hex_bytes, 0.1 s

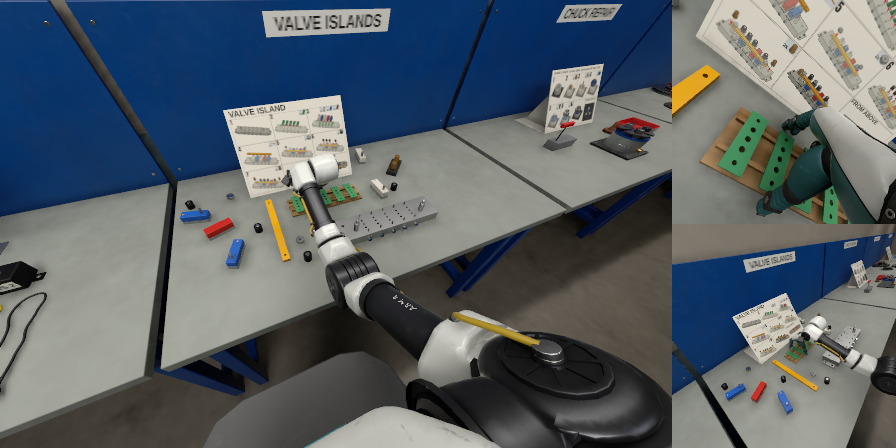R -81 548 612, 0 100 1, -38 -1 93, 96, tips 15 -10 124, 24 102 126, 6 103 125, -10 40 66, -21 39 60. Base. Head -23 46. Camera 571, 1 74 67, 100 -2 0

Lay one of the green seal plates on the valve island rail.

8008008008008008002558008008008007B38008007C0800800800800800800800800800800800800
